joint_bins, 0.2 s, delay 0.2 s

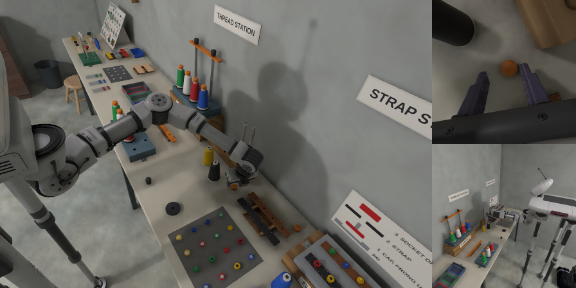R joints -22 97 107 84 95 89 -137, 806 -109 50, 8 33 -94, 97 -26 -1, 44. Torso joints 663. Base. Camera 345 -571 830, 45 60 -67, 84 -54 8

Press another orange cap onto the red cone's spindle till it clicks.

128 128 128 127 128 128 128 102 128 128 128 128
